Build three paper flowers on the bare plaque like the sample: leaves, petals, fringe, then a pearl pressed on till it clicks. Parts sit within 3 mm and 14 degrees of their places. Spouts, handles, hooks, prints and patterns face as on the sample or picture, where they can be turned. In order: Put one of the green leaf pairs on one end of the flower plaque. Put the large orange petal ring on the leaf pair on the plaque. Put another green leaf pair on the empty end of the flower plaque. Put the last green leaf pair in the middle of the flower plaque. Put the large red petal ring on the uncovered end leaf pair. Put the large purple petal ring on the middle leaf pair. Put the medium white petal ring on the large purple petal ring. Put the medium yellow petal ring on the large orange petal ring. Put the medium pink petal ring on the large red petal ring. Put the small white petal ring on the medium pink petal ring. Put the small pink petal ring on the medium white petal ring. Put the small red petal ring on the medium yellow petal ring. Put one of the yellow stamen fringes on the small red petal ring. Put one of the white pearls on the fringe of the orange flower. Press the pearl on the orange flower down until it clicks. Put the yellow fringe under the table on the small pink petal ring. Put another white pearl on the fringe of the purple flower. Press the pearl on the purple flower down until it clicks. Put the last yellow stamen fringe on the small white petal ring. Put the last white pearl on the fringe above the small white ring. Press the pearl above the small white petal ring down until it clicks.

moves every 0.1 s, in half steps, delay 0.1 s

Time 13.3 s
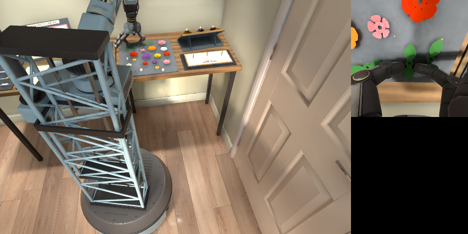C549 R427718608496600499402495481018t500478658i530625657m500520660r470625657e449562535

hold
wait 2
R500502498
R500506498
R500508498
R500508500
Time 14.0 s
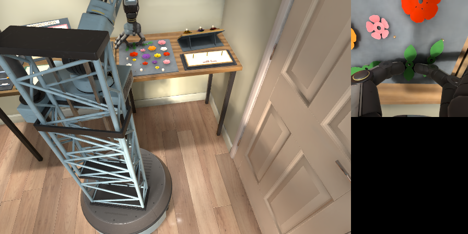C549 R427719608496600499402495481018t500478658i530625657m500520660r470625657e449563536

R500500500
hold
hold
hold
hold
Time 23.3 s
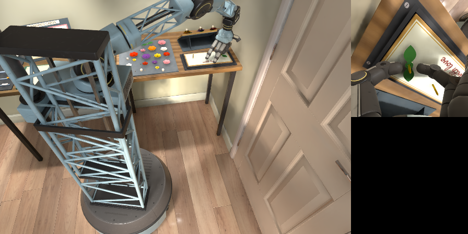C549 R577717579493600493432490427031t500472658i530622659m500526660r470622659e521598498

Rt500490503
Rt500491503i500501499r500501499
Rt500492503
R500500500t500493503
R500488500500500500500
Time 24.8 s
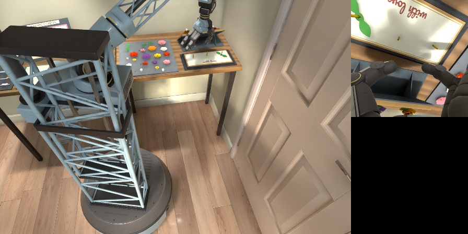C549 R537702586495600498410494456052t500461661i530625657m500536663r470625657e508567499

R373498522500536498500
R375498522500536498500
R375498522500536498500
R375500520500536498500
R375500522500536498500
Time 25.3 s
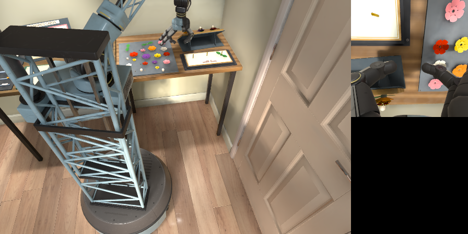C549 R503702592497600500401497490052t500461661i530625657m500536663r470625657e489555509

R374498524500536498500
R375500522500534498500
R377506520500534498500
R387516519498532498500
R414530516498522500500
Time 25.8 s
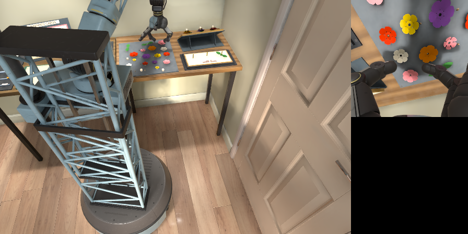C549 R473703597500600501402500521052t500461661i530625657m500536663r470625657e465548519

R443542510500512500500
R473540503500506500500
R490526501
R498512502
R500504500
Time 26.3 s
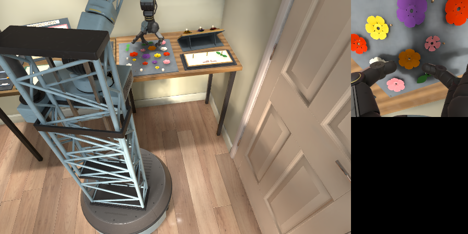C549 R459712600501600500405501532052t500461661i530625657m500536663r470625657e455552527

R500500500
hold
R500502500
R500510498502502500500
R500520498502504500500
R500524498
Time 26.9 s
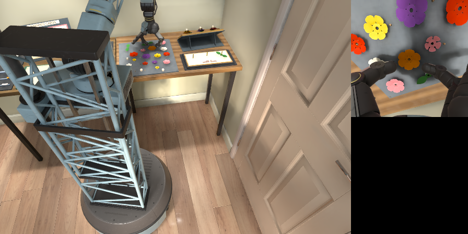C549 R459713600500600500405500533052t500461661i530625657m500536663r470625657e455553528

R500522500
R500514500
R500508500
hold
hold
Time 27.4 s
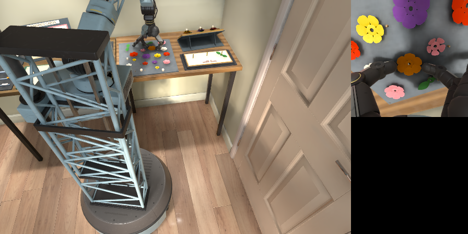C549 R459718599500600501406500534052t500461661i530625657m500536663r470625657e455556530

hold
Rt500501498m500498497
R500500500498502500500t500504497m500495497
hold
R500500500500500500500t500504499
Rm500498500
Rt500498502m500499500
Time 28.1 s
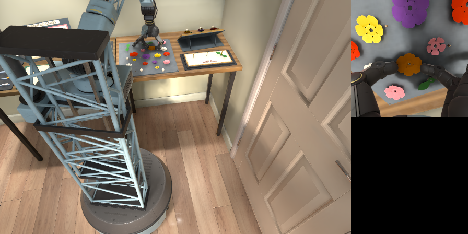C549 R459718599500600500406500535044t500465658i530625657m500532660r470625657e455556530

R500498500t500498502i500497503m500498500r500497503
R500492500t500501500i500496504r500496504
R500482500
R500464498i500498501r500498501
R502444498t500501499i500503497m500501500r500503497
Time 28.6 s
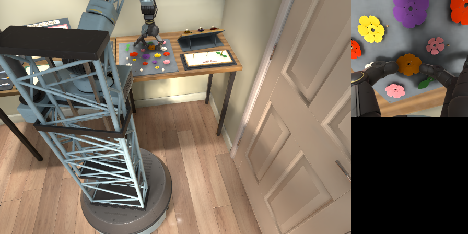C549 R459716599500600500406500534041t500465658i530622660m500530660r470622660e455555529

R510414499t500502499i500503497m500499499r500503497
R525394497i500501499m500499500r500501499
R555396492500502502500i500498502m500499500r500498502
R588416490498504502500t500501500
R614452487498504500500
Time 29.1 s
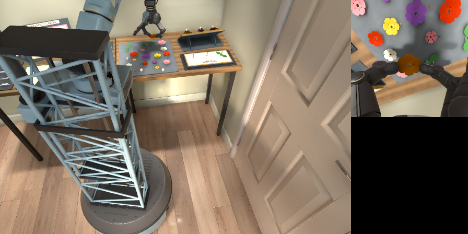C549 R465693599500600501406500535040t500467657i530623659m500530660r470623659e457542518

R624482486500504500500
R631498483500506500500
R635502485
R633502485500504500500
R631500485500504500500r500500499
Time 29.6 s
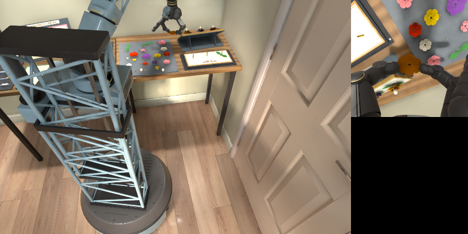C549 R498687595500600500408500539040t500467658i530621660m500530660r470621660e473543510

R631500483500504500500i500500499
R631500483500504498500r500501499
R631500485500504498500i500501499
R631500485500504498500
R631500485500506498500
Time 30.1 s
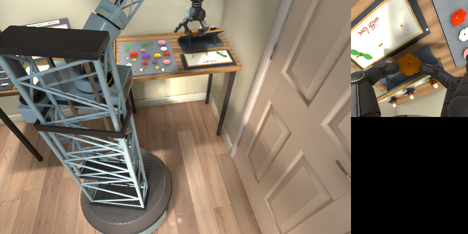C549 R534687590499600500409499542040t500467658i530621660m500530660r470622659e490552506

R629504484
R624516486500504498500
R614532487500504498500
R582552489
R547562495500502498500
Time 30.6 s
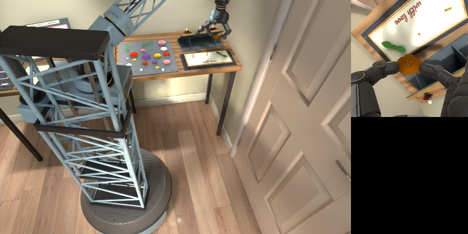C549 R568690586499600500411500546040t500467658i530622659m500530660r470622659e505570504

R518552498
R504534500
R500514500
hold
hold
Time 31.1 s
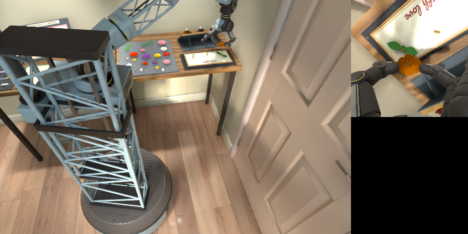C549 R575702585500600500412500547040t500467658i530622659m500530660r470622659e509580506

hold
R501502490
R506508481500502500500
R511512475
R511514475502502500500
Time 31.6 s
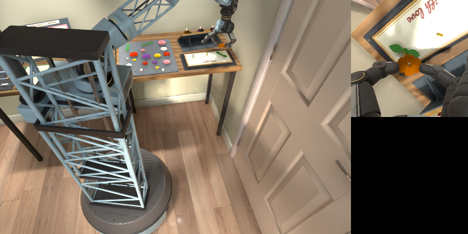C549 R576703583500600500412500547040t500467658i530622659m500530660r470622659e510580505

R508514481
R505514489
R502512496
R500512498
R498510498
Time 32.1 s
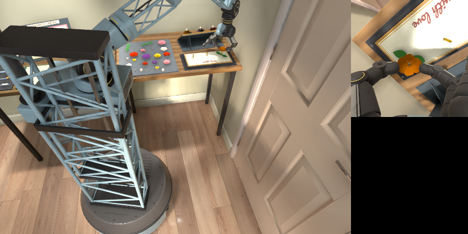C549 R577707579500600500412500548040t500467658i530622659m500530660r470622659e512580502

R498514500
R500518500
R500520500
R500520500
R498520500
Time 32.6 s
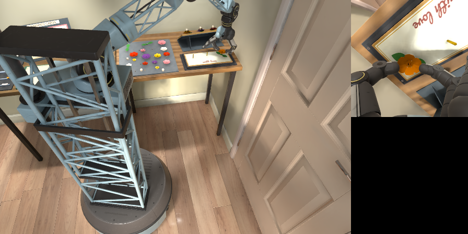C549 R577711579500600500412500548040t500467658i530622659m500530660r470622659e513583503

R498514500
R500508500
R500504500
hold
hold
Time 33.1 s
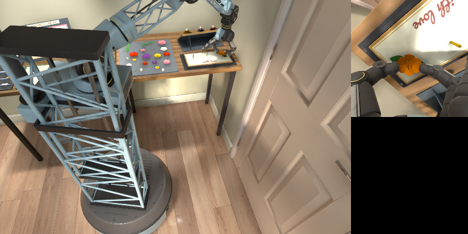C549 R577714579500600500412500548040t500467658i530622659m500530660r470622659e513585504

hold
hold
Rt500499500m500501500
R500502498
Rt500498500m500502500
R500500500t500498500
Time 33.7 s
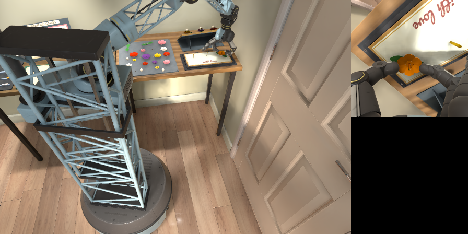C549 R577714579500600500412500548041t500466658i530622659m500531660r470622659e513585504

Rt500496500m500504500
Rt500496502i500501499m500505503r500501499
Ri500502498r500502498
hold
R500496500t500499501i500502498r500502498
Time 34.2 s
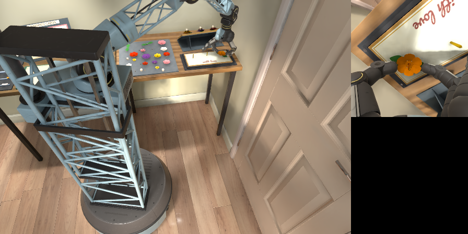C549 R577714579500600500412500548050t500462659i530623659m500536662r470622659e513585504

R500484500
R500466500t500500501
R496432502
R486404502t500500501
R459396509500506500500
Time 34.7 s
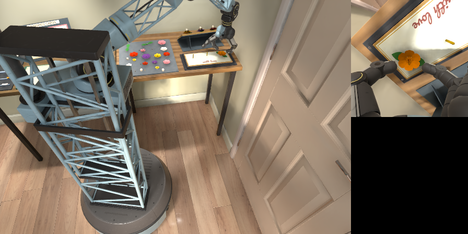C549 R577707579500600501412500548052t500462661i530624657m500537663r470624657e512579502

R429408520500510502500
R400440531498512502500
R381472535500516502500
R373494538500516502500
R373498536500516502500
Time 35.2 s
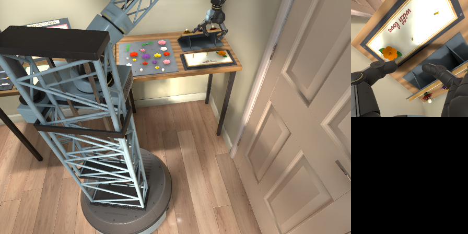C549 R559687584500600501416500554052t500462661i530624657m500537663r470624657e499559503

R373500536500516502500
R371500536500516502500
R371498536502516504500
R373498536502516502500
R375500536500516502500
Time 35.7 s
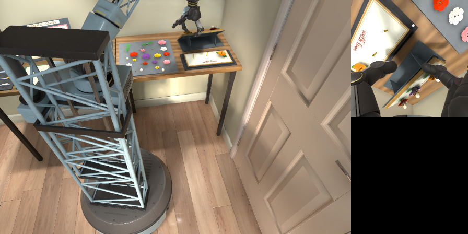C549 R521687595499600502427498568052t500462661i530624657m500537663r470624657e481549510

R371500538500516502500
R373500538502516502500
R373498534502516502500
R373498536502516502500
R373502538500516502500
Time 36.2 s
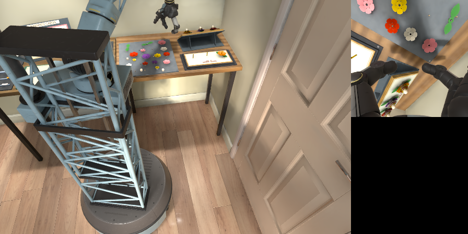C549 R486687605499600503439497579052t500462661i530624657m500537663r470624657e463544517

R375510536500516502500
R382526533502516502500
R404560527502514500500
R431590520502512500500
R460598512502508502500
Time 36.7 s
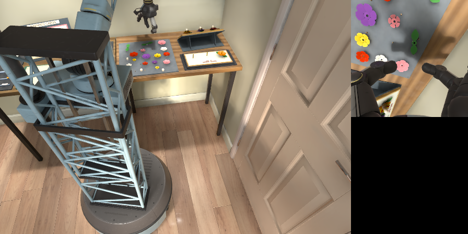C549 R455693614498600504452496587052t500462661i530624657m500537663r470624657e445547527

R483584504
R496558500
R500536498500500500500
R502514498
hold
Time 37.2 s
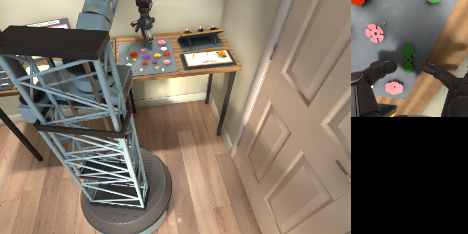C549 R449712616498600504455496589052t500462661i530624657m500537663r470624657e443559535

hold
R500500500
Rt500502497m500498498
R500504500500498500500t500505497m500494497
R500510498500496500500t500508497m500491497
R500512498500494500500t500510499m500489499
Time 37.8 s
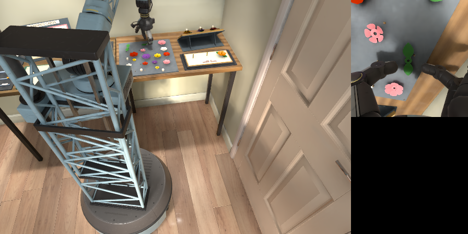C549 R449714616498600504454496589046t500464659i530624657m500533661r470624657e443559535

R502510498500494500500t500508499m500489499
R502510498500496498500t500506500m500495500
R500510500500496500500t500505500m500495500
R498512500t500502500m500496500
R502510500502498500500t500502500m500497500
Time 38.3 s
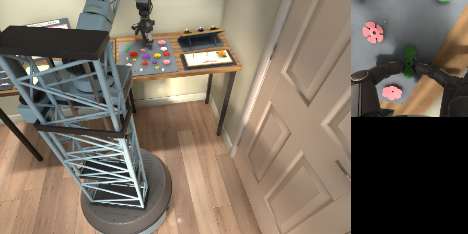C549 R449717615498600503450496587024t500474658i530624657m500522660r470624657e444562536

R500508500t500503500
R498506500500500500500t500500499i500500501m500499499r500500501
R500508500i500497503m500498499r500497503
R500508500t500502500i500500501m500499500r500500501
R500508500t500501500i500499501r500499501
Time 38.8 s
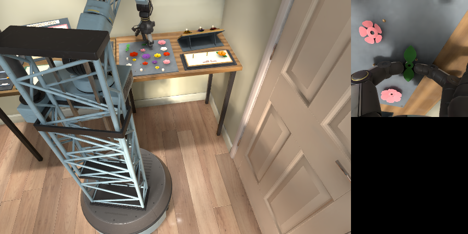C549 R449720615498600504450495586020t500476657i530624658m500519659r470624658e444563537

R500500500i500497502r500498502
Ri500498502m500499500
Rt500501500
Ri500502498
hold
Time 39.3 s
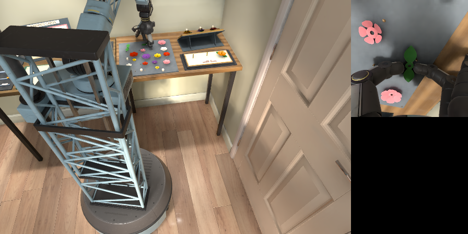C549 R449720615498600504450495586018t500477657i530621661m500518660r470621660e444563537

Rr500499500
Rt500500501i500504496r500503497
Rt500503501m500497501
Rt500505500m500496500
R498500500t500505500m500495500
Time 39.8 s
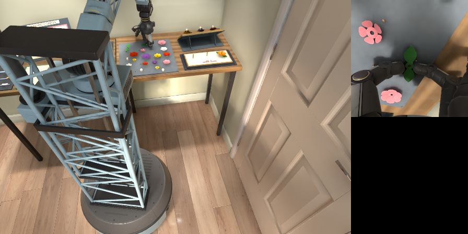C549 R449720615498600504450495586015t500478658i530623658m500517660r470623658e444563537

Rt500505500m500495500
Rm500495500
Rt500500499i500499501m500498499r500499501
Ri500496504m500497498r500494505
Ri500495505r500493506
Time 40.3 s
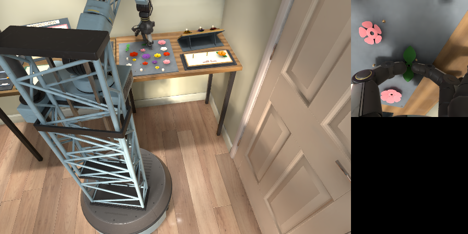C549 R449720615498600504450495586009t500482658i530624657m500514661r470624658e444563537

Rt500502499i500493506m500497498r500492506
Ri500493505m500497499r500493505
Ri500496503r500494504
Ri500495503r500496503
Ri500495503r500497502
hold
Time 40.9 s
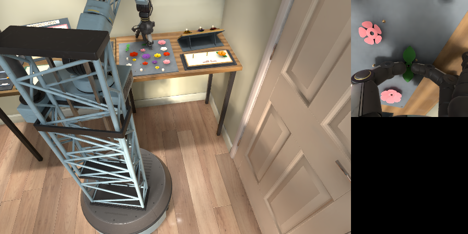C549 R449720615498600504450495586009t500481658i530616664m500513660r470613666e444563537

hold
R500496500
R500488500
R500476500
R502462498
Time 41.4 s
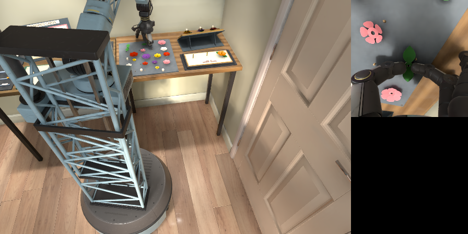C549 R449719615498600504450495586008t500481658i530611667m500513660r470611667e444562537

R517444490500498500500
R539426478500494500500
R569436462500486500500
R595464446500478502500
R609488440500472502500
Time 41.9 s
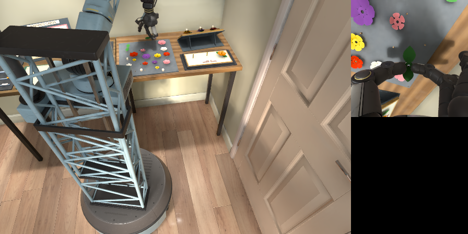C549 R460703609498600505443495582008t500481658i530611667m500513660r470611667e449551528

R612496438502472502500
R612500436502472502500
R612500436500472502500
R612500438500472502500
R610500438502472502500
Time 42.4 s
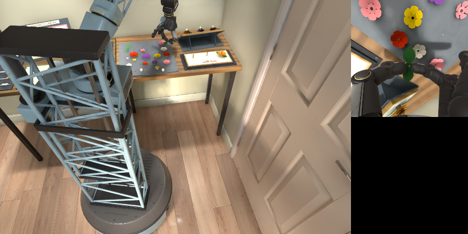C549 R487702594495600505425493566008t500481658i530611667m500513660r470611667e473548515

R610500438502474502500
R607502440500474502500
R594502448500478500500
R577504456500482500500
R556506468500488500500
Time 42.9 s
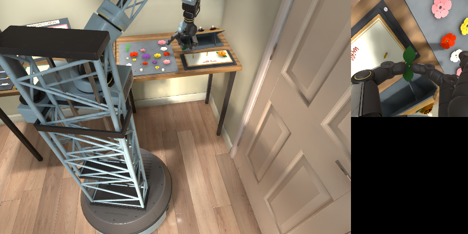C549 R517702577492600504411491544008t500481658i530611667m500513660r470611667e494550500

R534508482
R515506492
hold
hold
hold
R509506495
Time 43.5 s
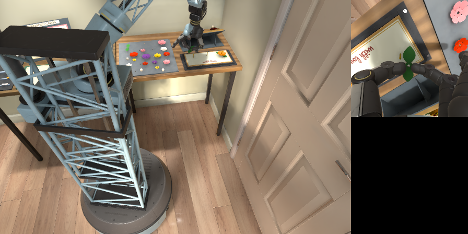C549 R524704573491600504409490540008t500481658i530611667m500513660r470611667e499552496

R519512488
R523516489500502500500
R517518492
R508516497
R504516498
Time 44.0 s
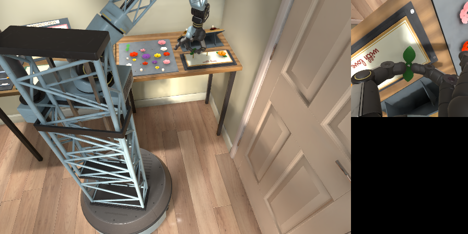C549 R528706571491600504409490541008t500481658i530611667m500513660r470611667e502555495

R500514498
R498516500
R500518500
R500524500
R500524500
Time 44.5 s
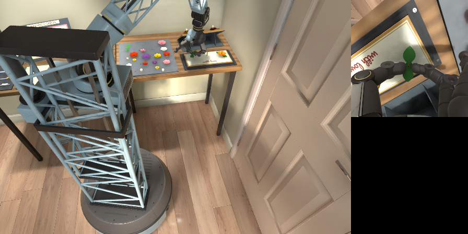C549 R528711571491600504409491541008t500481658i530611667m500513660r470611667e503557496

R500522500
R500518500
R500512500
hold
hold
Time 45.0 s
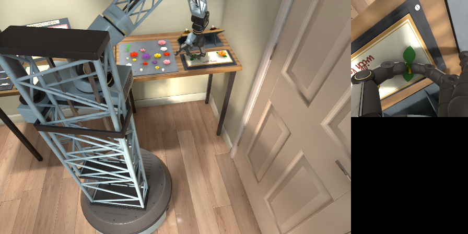C549 R529717571491600504409491541008t500481658i530611667m500513660r470611667e504561498

hold
R498502500
R498506500
R498508500
R500500500
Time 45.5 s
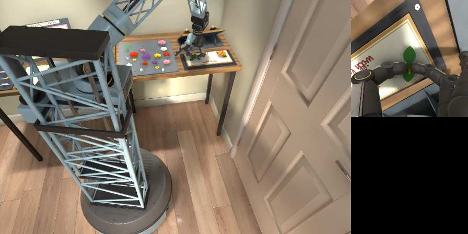C549 R528717571491600504409491541008t500481658i530611667m500513660r470611667e504561498

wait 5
Rt500501500m500497499
Rm500499500
R500498500t500499500m500501500
hold
Rt500498500m500502500
Rt500496500i500506496m500506500r500506496
Ri500510493r500510493
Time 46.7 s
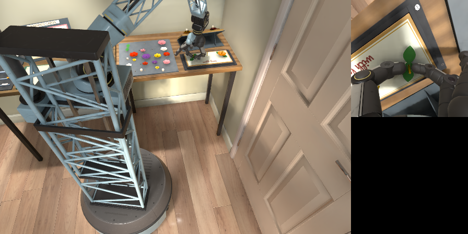C549 R529717571491600504409491541010t500481658i530611667m500514660r470611667e504561498

Rt500498500i500510493r500511492
Ri500508494r500508494
Ri500505496r500505496
R500496500i500503497
R500484500i500502498r500501499
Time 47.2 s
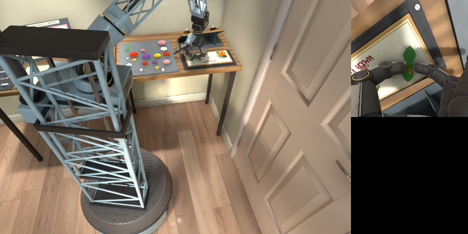C549 R529717571491600504409491541018t500478658i530623659m500520660r470624658e504561498

R496468500
R486442502
R467430510
R429444522500498500500r500502498
R394472530500496500500
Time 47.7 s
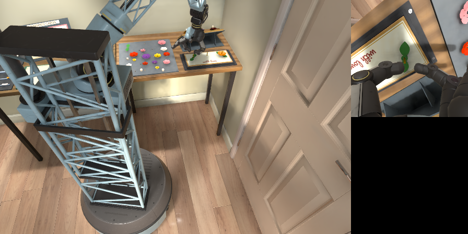C549 R525706572492600504409491541019t500478658i530624657m500520660r470623659e500553495

R379492535498494498500
R377498534r500503497
R377498534498496500500
R377500534500494500500
R377500534500494500500
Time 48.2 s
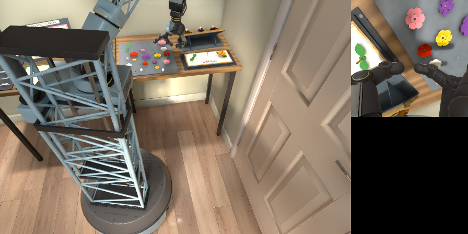C549 R494702581493600503408492538019t500478658i530624657m500520660r470622659e484545505

R379500535500494498500
R379498535500494498500
R377500534498494500500
R377500534498496500500
R377500534500496500500
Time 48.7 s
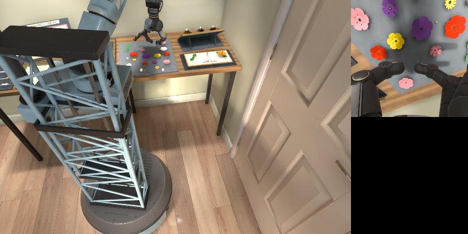C549 R461702590494600502406494532019t500478658i530624657m500520660r470622659e465543515

R378498532500494498500
R380502533500494498500
R384512533500494500500
R394522530500496500500
R421538521
